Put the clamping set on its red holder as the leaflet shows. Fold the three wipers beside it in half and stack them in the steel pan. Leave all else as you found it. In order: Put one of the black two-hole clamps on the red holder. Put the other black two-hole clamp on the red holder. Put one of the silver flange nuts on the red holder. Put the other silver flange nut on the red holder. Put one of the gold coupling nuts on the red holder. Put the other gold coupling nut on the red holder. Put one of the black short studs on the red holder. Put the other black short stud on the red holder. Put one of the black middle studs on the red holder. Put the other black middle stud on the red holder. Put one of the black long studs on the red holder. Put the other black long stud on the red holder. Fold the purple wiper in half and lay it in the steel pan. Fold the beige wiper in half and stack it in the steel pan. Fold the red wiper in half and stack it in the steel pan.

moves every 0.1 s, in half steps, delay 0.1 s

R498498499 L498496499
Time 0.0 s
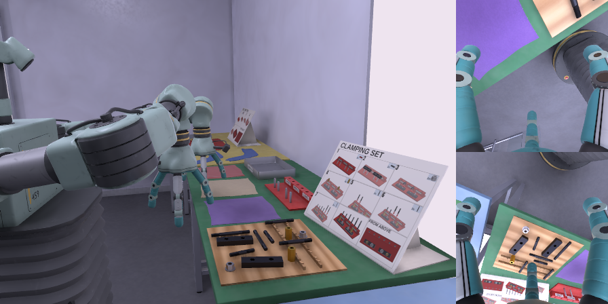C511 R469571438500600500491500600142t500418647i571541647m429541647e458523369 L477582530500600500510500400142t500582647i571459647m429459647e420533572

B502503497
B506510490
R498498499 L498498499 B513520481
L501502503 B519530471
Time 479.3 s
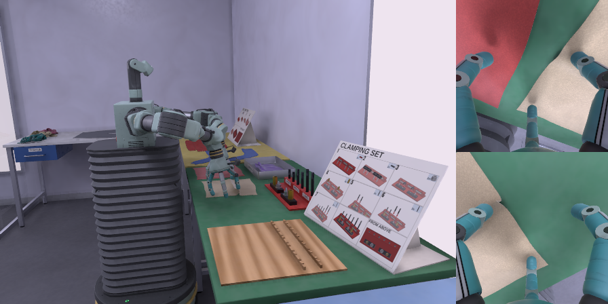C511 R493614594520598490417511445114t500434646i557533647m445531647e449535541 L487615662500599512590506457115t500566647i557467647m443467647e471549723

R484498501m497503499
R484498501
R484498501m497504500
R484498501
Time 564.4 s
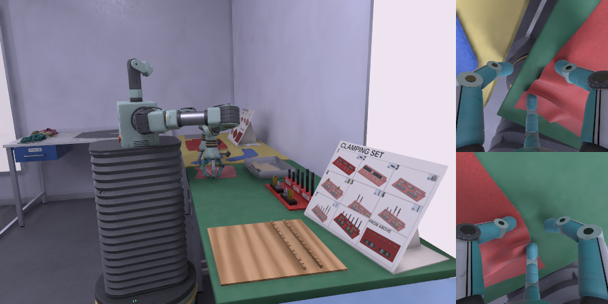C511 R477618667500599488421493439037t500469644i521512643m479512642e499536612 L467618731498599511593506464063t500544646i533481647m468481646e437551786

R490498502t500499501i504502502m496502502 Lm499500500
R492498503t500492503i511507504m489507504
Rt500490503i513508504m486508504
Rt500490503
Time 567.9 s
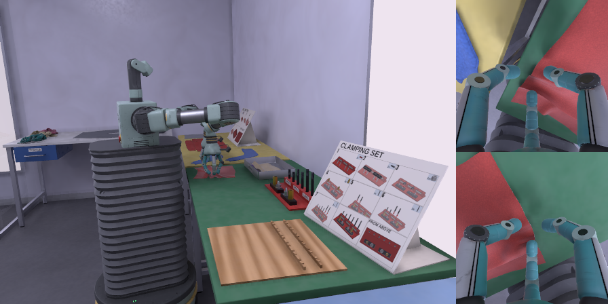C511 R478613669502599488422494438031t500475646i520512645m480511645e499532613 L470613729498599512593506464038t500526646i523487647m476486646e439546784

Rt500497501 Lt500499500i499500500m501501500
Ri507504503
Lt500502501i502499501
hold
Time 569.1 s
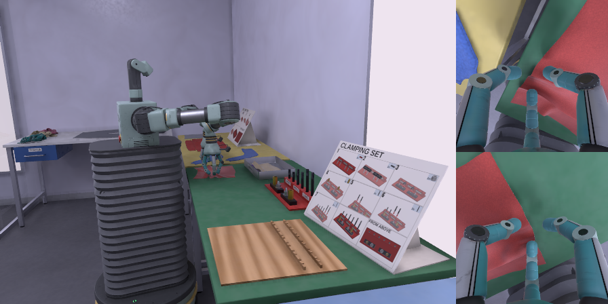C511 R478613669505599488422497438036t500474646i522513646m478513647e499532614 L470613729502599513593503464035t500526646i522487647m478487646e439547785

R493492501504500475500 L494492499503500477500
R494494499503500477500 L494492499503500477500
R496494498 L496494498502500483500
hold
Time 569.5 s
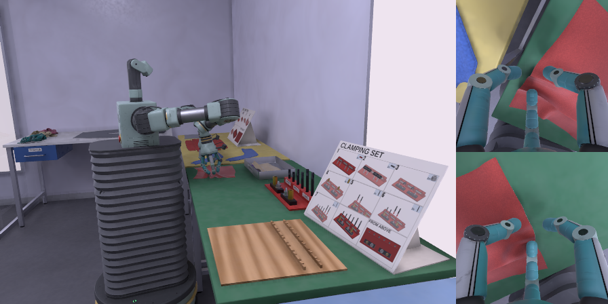C511 R478612669517598490422508438036t500474646i522513646m478513647e499530618 L469612729514598514593492464035t500526646i522487647m478487646e437547786

R498498499501500498500 L498496499
R498498499
hold
hold
R498498499499504506500t500496500i504502500m496502500 L504498502500504509500t500504500i504498500m496498500e500510500
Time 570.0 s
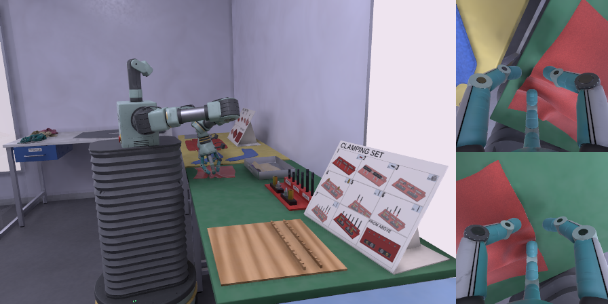C511 R478612669522597491422512438036t500474646i522513646m478513647e499529619 L469611729519597515592488464035t500526646i522487647m478487646e437547786

R496498498498510512500t500487500i511506500m489507500 L508500506499506515500t500513500i512493500m489494500
R496500498498512517500t500483500i515509500m485509500 L512500507497508519500t500520500i518490500m482490500
R496500498498512517500i512507500e500506487 L512500507498506517500t500520500i519489500m482489500
R496500498499510515500 L512498507499506515500
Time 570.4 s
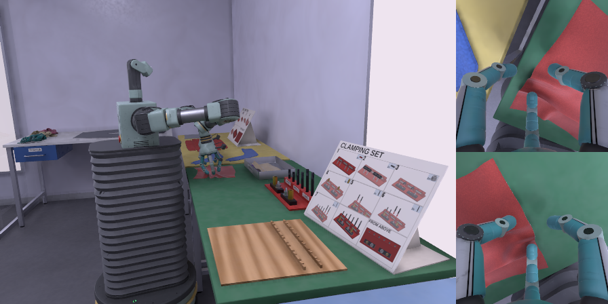C511 R477612669516598490419507441056t500463647i531518647m469518647e499530617 L470612730513598514592494461057t500537647i531482647m469482646e437548786

R496500498499510515500 L510498507499506515500t500507500m493496500
R495502497500510513500 L510500507498506512500
R496500498501508512500 L510500507499504511500t500501500
R496500498500508509500 L511500508500504509500
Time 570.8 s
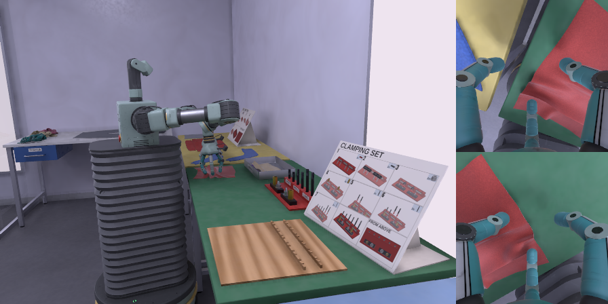C511 R477612668506599488416499446071t500457646i537522647m462522647e499532615 L472612731504599512591502458085t500551647i544475647m456475647e438548786

R496500498500506509500 L511500508501502507500
L506500505500502504500
hold
hold
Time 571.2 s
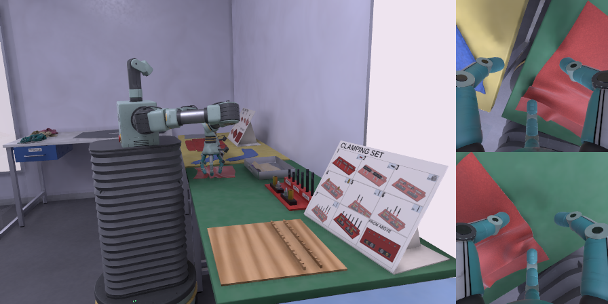C511 R476613668501599488414494450071t500456646i537522647m462522647e499533613 L474612733499599512590506457085t500551647i544475647m456475647e438548785

hold
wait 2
R498502499 L498500499
R498504499 L498504499
R498508499 L498508499
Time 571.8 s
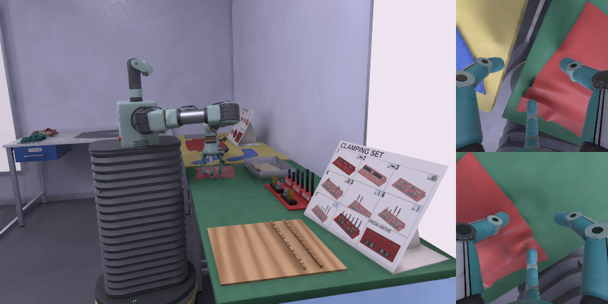C511 R476613668500599488414494450071t500456646i537522647m462522647e499533613 L474613733499599512590506456085t500551647i544475647m456475647e438548785

R497508501 L498508499
R496508500 L498508499
R496508500 L498508499
R498508499 L498508499
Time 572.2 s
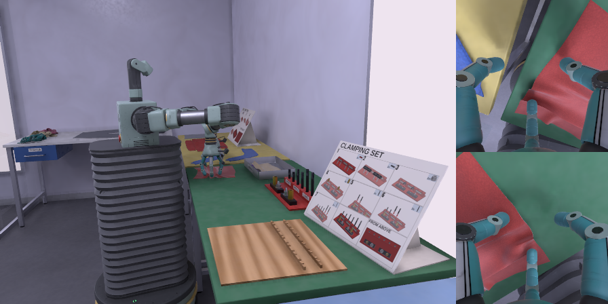C511 R476615668500599488414494450071t500456646i537522647m462522647e499534613 L474615733499599512590506456085t500551647i544475647m456475647e438549785

R498508499 L498508499
R498508499 L497508501
R498508499 L497510501
R498508499 L497510501
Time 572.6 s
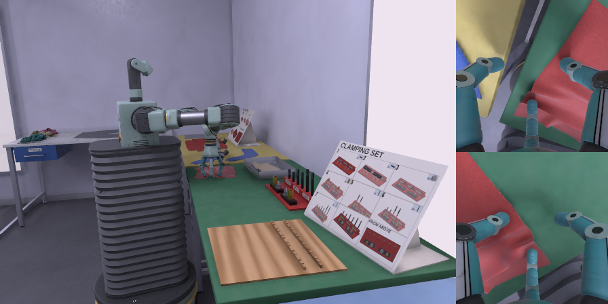C511 R476616668500599488414494450071t500456646i537522647m462522647e499536613 L474616733499599512590506456085t500551647i544475647m456475647e438551785

R498508499 L498508499
L498504499
R498504499499500502500
hold
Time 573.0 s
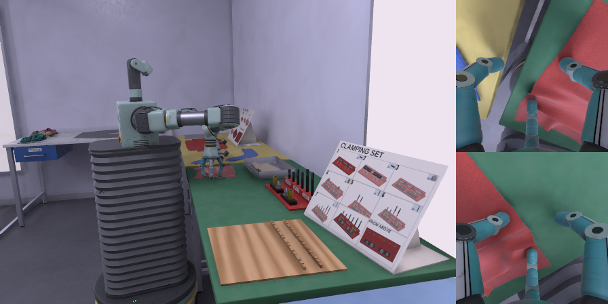C511 R476617668500599488414494450070t500456646i537522647m463522646e499537613 L474617733499599512590506456085t500551647i544475647m456474646e438552785

hold
L498502499502500501500
Rm499500501
hold
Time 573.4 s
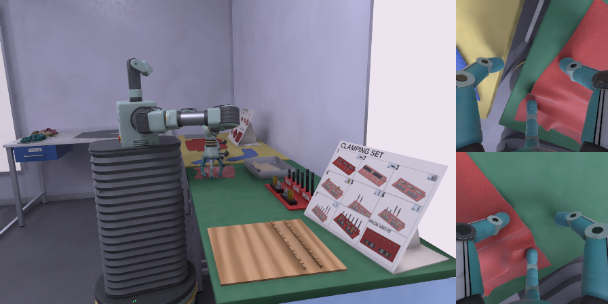C511 R476617668499599488414493450070t500457646i537522647m463522646e499537613 L474617733499599512590506456085t500550647i544475647m456474646e438552785

Lt500501500m499501501
hold
Rt500500501
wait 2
L497504501500500500500
R498504499499500497500t500499500m498499501
hold
L498504499502500501500
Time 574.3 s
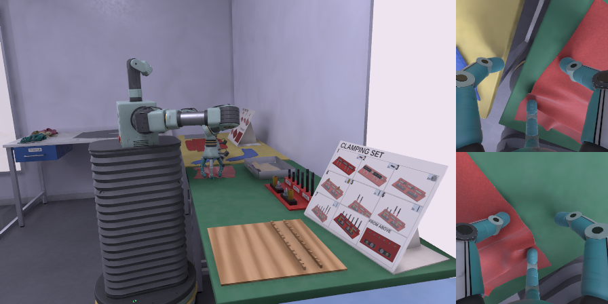C511 R476617668500599488414494450070t500457647i537522647m463522646e499537613 L474617733499599512590506456085t500551646i544475647m456474647e438552785

hold
hold
Lt500501501
Rt500501500i499499500m500499501 Lt500500501
Rt500505499i495497499m505496499 Lt500494500i492504499m507505499
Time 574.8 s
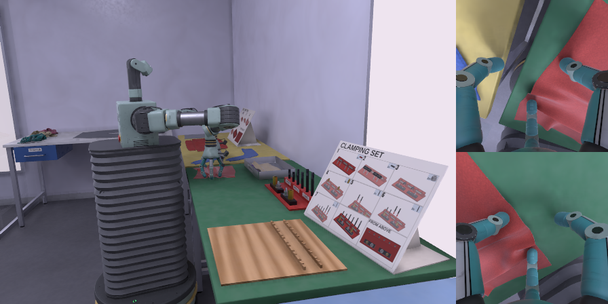C511 R476617668500599488414494450071t500456647i537522647m463522646e499537613 L474617733498599512590507456085t500551646i544475647m456474647e438552785

R498504499t500509498i489494498m510494498 L496504498t500488499i485509498m515509498
R497504501t500514497i484491496m517490496 Lt500483497i480512496m521513496
Rt500515497i483490495m520488495 L495504497t500481497i483510496m519511496
R497500501i489493497m514491497 L495502497t500500501i507496501m494497501
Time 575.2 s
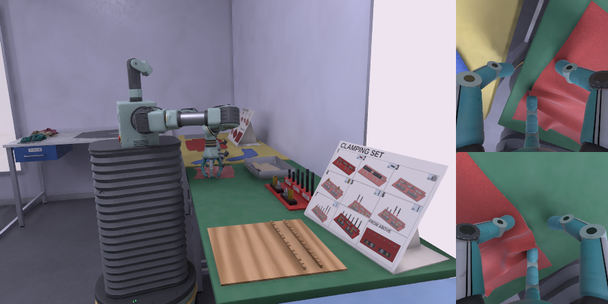C511 R476618669500599488414494450054t500464645i528516645m469519645e499537613 L475618732499599512590506456062t500544646i532482645m468481645e438552784

Rt500506499i495497499m506496499 L493500496t500504502i510494503m490494503
R495498502500500500500t500500501i502501502m498501502 L493500496t500508502
Rt500494503i508505504m491505504 L496502495t500505502i502499501m497498501
Rt500491503i512507504m488507504 L497502494t500505502
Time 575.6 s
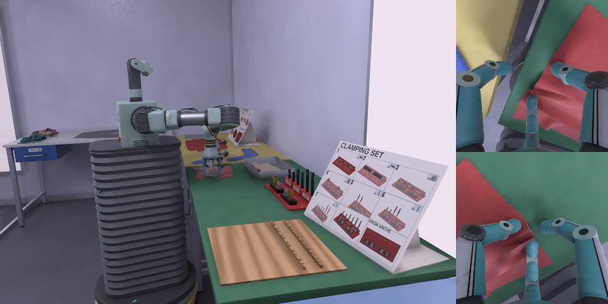C511 R476618669501599488414494450031t500473644i519511643m481511643e499537614 L474618732499599512590506457062t500538646i535480646m467481646e438552784

R499498502t500493502i509505503m491505503 L497502492t500501501i497502500m501500501
R498500504t500493502m493504502 Lt500496500i493504499m506504499
Rt500496502i500500501 L496504491t500490498i487508497m513508497
Ri499500500 Lt500485496i481511494m519512494
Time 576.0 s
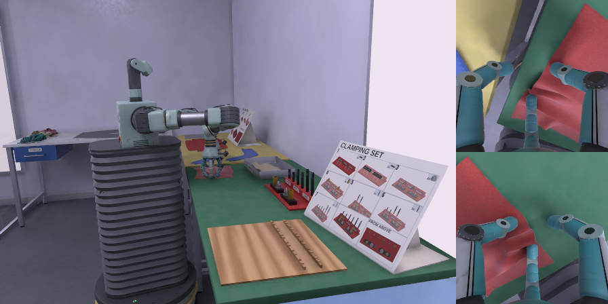C511 R475618669500599488414494450046t500469646i529516646m475515645e499537614 L474618732499599512590506457058t500537646i533481646m468480646e439552784

R496502503t500499501i497499500m497501502 L494504495t500485496i484509494m517510494
R495502504t500504499i493496498m505496499 L495502497t500488497i489506496m511507496
Rt500509497i487492495m512492496 L497498496t500495500i496502500m504502500
Rt500514495i482490492m517489493 L497498496t500500501i502499502m497499502
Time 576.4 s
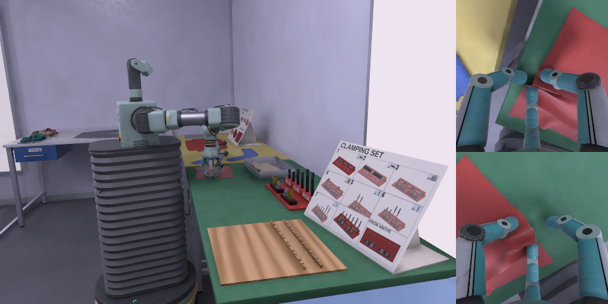C511 R475618669501599488414494450044t500470646i526515646m475515646e499537615 L474618731498599512590507456020t500522643i515492641m487492641e439552783

R496500503t500513496i485492494m515491494 L497496496t500506503i507496505m492495505
Rt500509498i491495497 L496498495t500508504i510494505m489494505
R496498503t500504500i498498500m503498500 Lt500507504i506496504m494496504
Rt500500502i502501503m498501503 L498500495i503498502m496498502
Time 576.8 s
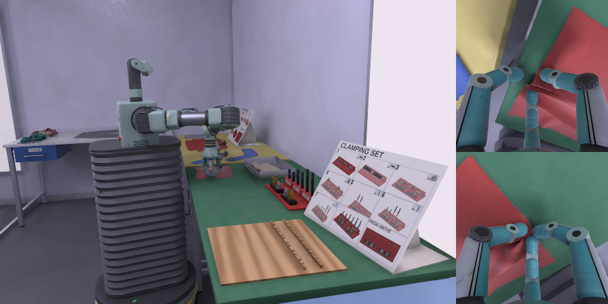C511 R475618670500599488414494450007t500485642i509505640m492505639e499537616 L474618730498599512590507457029t500522644i521488645m480489645e439552783

Rt500498502i504502503m496502503 L498500495t500502503i499501501m499499502
R497498501t500497503i505503504m495503504 L497502492t500499500i494504498m504503499
R497498501t500494503i507504504m492505504 Lt500493497i487508494m511507495
Rt500493503i508505504m490506505 Lt500492497i486508494m513508494
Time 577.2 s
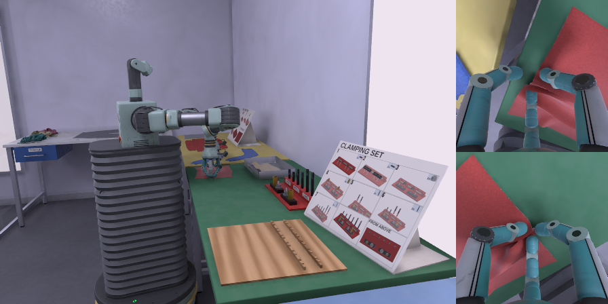C511 R475618671500599488414494450013t500483644i513507643m489506643e499538616 L474618730498599512590507457027t500521645i519489646m482489646e440552783

Rt500492502m490506504 Lt500496499i494504498m506504498
Rt500492502i504503501m489506504 Lt500500501i501499501m499500501
Rm490506503 Lt500502502i504498503m496498503
Rt500494502m490505503 Lt500503502i504497503m496498503
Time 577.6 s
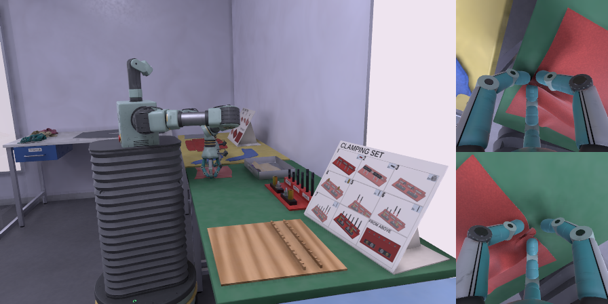C511 R475618671500599488414494450026t500478646i519511646m484510645e499537616 L473619729498599512590507456009t500515643i511494642m490494642e440552782

Ri501500500 Lt500503502i503498502m497498502
Rt500495502m492503503 Lt500509503i508495503m492495503
Rt500495502 Lt500511503i507496502m492495502
Rt500494502 Lt500512503m491495502
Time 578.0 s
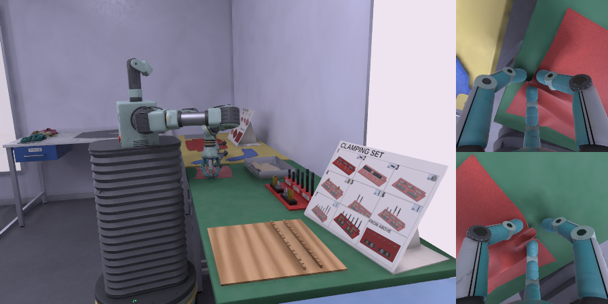C511 R475618670500599488414494450031t500477646i521512646m480512646e499537616 L473618729498599512590507456017t500516644i515491645m486492645e440552782

Lt500512503m492495502
Lt500511503m493496502
Lt500510503m493496502
hold
Rm492503503 Lt500509504
hold
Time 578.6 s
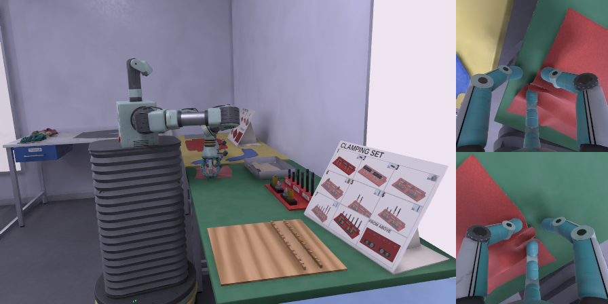C511 R475618671500599488414494450032t500476647i521512646m480512646e499537616 L473618729498599512590507456031t500523646i521488647m479488646e440552783

Lm495498502
Rt500496501 L498504499499500497500t500509503
L498504499500500496500m497499502
Lt500510503
Rt500497501 Lm498499502
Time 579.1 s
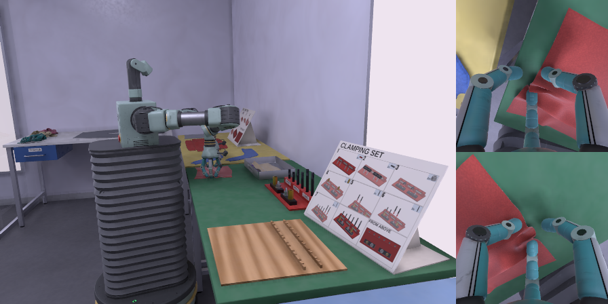C511 R475618671500599488414494450032t500475647i521512646m480512646e499537616 L473618729499599512590506456033t500524646i521488647m478487647e439552783

Lt500508502
R500498500 L500498500t500507502
Lm498500501
Rt500498501 Lt500505502
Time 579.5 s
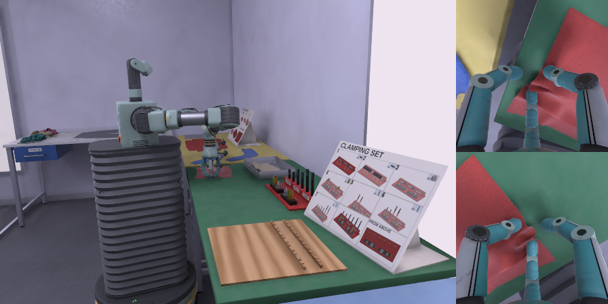C511 R475617671500599488414494450034t500474647i521512646m479513647e499537616 L473617729500599512590505456035t500528648i521488647m478487648e439552783

Rm493502502 L498500499t500503501m499500500
Rt500500501 Lt500502501
Rt500502499m498499500 Lt500498499i499501499m502502499
R497500501t500508497i493496497m508494496 Lt500491497i493504497m509505496
R496502503t500514495i486492494m516490493 L497502496t500486495i487507495m514509494
Rt500515494i482490491m520488490 Lt500483493i483510492m518511491
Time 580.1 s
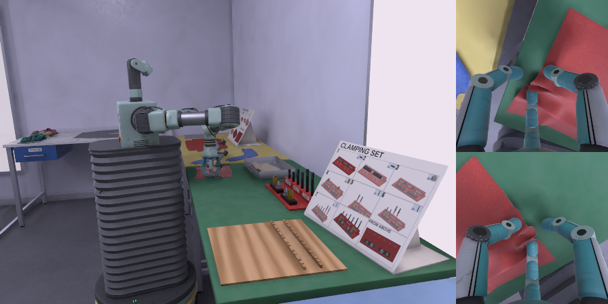C511 R475617671500599488414494450032t500476647i520511646m479512647e499537616 L473617729500599512590505456031t500526647i519489646m480488647e439552783

R496500503t500511495 L496498495t500487495i486508493m514508493
Rt500507497i491495496m509495496 Lt500503503i505497504m495497504
R495498502t500506498 L497498496t500505503i504497503m496497503
R496498503 L497498496t500499500i496501499m504501499
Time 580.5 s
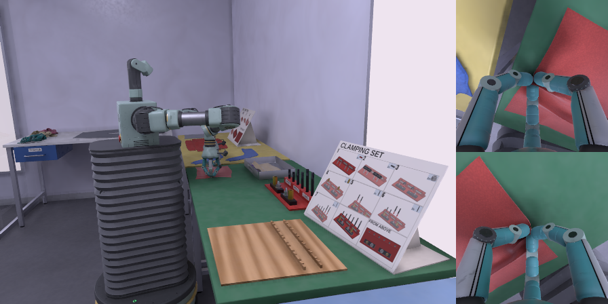C511 R475618671500599488414494450001t500488642i506504640m494503640e499537617 L473618729500599512590505456003t500512642i508497641m492496641e440552783

R496500503t500507498m506496497 Lt500489495i486508492m514507492
Ri494496497m507496496 L497498496t500489495m513507493
Rt500508497 Lt500504502i504497503m496497503
Ri493496496m507495496 Lt500499500i498500500m503500500
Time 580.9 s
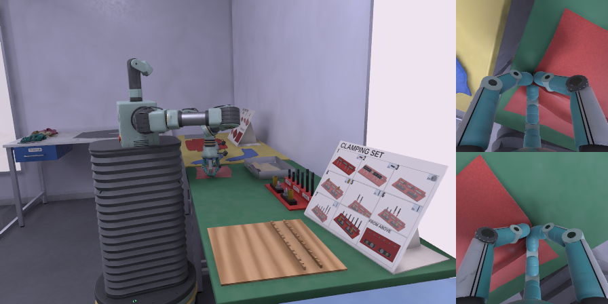C511 R475618672500599488414494450001t500488643i506504641m495504641e499537617 L473618728500599512590505456003t500512643i508497642m492496642e440552782

Rt500508496m508495496 Lt500494498i492504496m509504496
Ri492495496 Lt500490496i488506493m512507493
Lt500493497i490505494m510506494
Rt500509496 Lt500493496i489505494m510506494
Rm508495495 Lt500492496m512506493
Li488506493
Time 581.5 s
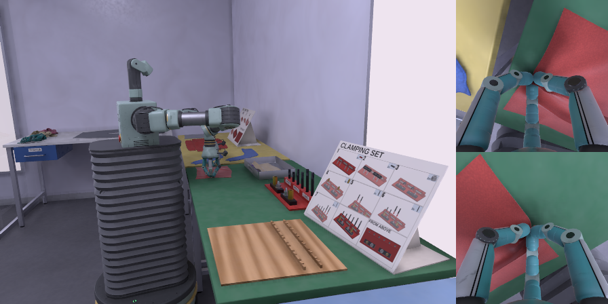C511 R475618672500599488414494450000t500488644i506503642m495504642e499537617 L473618728500599512590505456001t500511644i507497643m493496643e440552782

Ri491495495m509494495 Lm512507493
Rt500510495 Lt500491496
hold
hold
Li487506493m512507493
Lm513507492
hold
Lt500490495i487506492
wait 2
R496496498 L498494499
R496492498 L498490499
R496486498 L498484499
R498480499 L497480501
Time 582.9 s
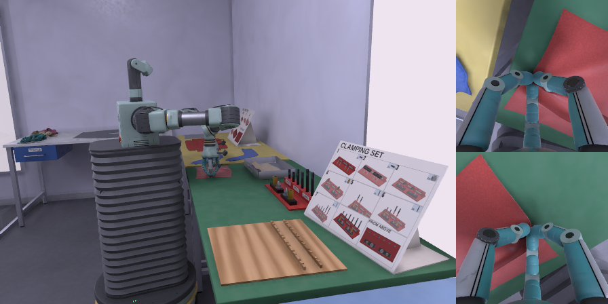C511 R474617672500599488414494450000t500488645i506503642m495503642e499537617 L473617728500599512590505456001t500510645i507498644m493496644e440551782

R498476499 L497476501
R500474500501498498500 L497474501
R499472502 L498472499499500497500
R499472502500498496500 L498472499
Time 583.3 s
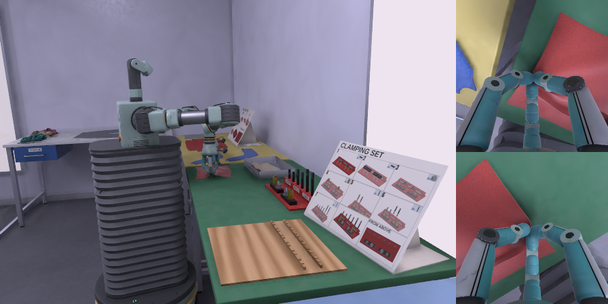C511 R475614672501599488414495449000t500488645i506503642m495503642e499535617 L473614728500599512590505456001t500510645i507498644m493496644e440549783

R500472500500498496500 L496472498499502497500
R500472500500496496500 L498472499502502496500
R500472500 L498472499
R498474499499496497500 L498472499502500496500
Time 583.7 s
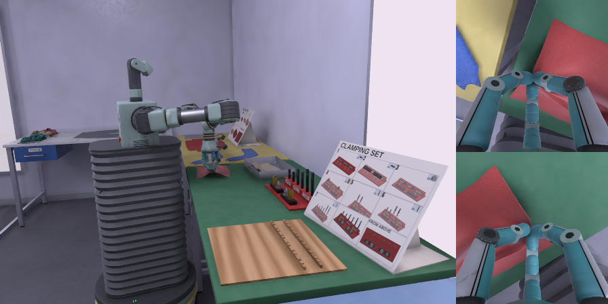C511 R475609672503599488415497448000t500488645i506503642m495503642e499531617 L473609728502599512590503456001t500510645i507498644m493496644e440545783

R498476499500496496500 L496474498
R498478499 L496478498499500497500
R497484501 L498484499
R500488500 L498488499
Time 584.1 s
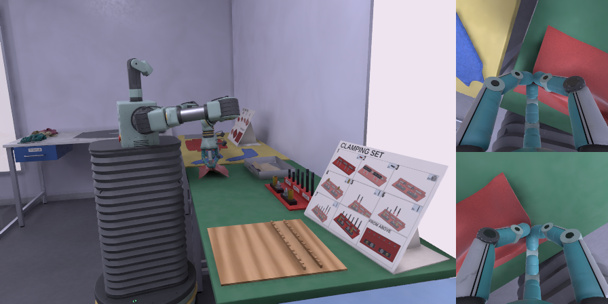C511 R475606672505599488416498446000t500488645i506503642m495503642e498528617 L473605728504599512590502456001t500510645i507498644m493496644e440542783

R500492500 L498492499
L497494501
hold
hold
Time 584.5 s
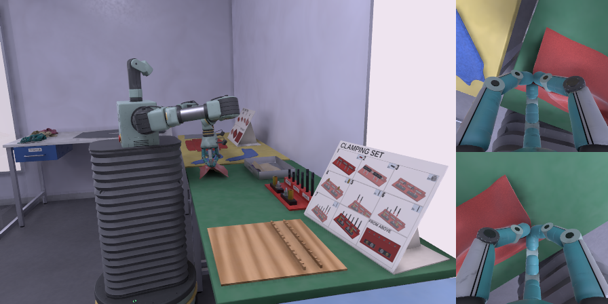C511 R475605672505599488416498446000t500488645i506503642m495503642e498527617 L473604728504599512590502456001t500510645i507498644m493496644e440541784

L498498499
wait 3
R498492499499498497500 L498492499501500498500
R498486499500498496500 L498486499500500496500
R500476500501498494500 L498476499501500494500
R501470498501498494500 L496470498501498494500
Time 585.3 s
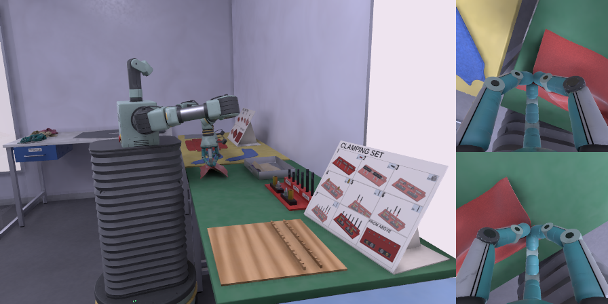C511 R475604672507599488416499446000t500488645i506503642m495503642e498526617 L473604728505599512590501456001t500510645i507498644m493496644e440540784

R501464498499498493500 L496464498501498494500
R503460499499496493500 L496462498501498494500
R503458499500496491500 L498462499500498491500
R504458500500496491500 L498460499500498491500
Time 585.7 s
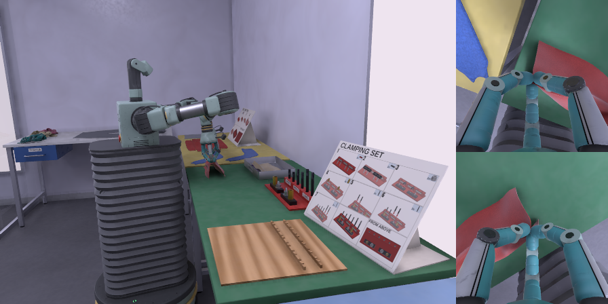C511 R476598672511599489417503444000t500488645i506503642m495503642e497522617 L473598728509599513590498457001t500510645i507498644m493496644e439536784

R505460498500498491500 L499460497500498491500
R507460499500498491500 L502460496502498492500
R509460496500498491500 L502462496502496492500
R512462495501496489500 L506462497501496489500
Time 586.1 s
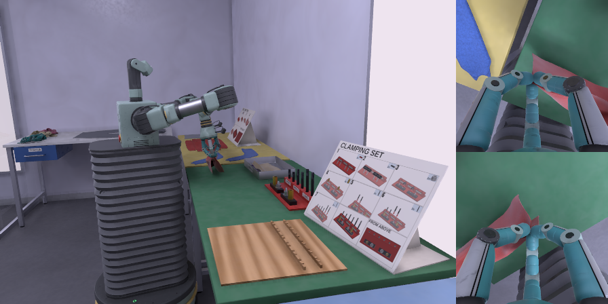C511 R478591672517598489418508443000t500488645i506503642m495503642e496516617 L473591727514598514590493458001t500510645i507498644m493496644e439530784

R516464495501496489500 L507464495501496489500
R518466496502496488500 L512464495502498488500
R522466498502496488500 L514464494502498488500
R522468496500496487500 L516466495500498487500
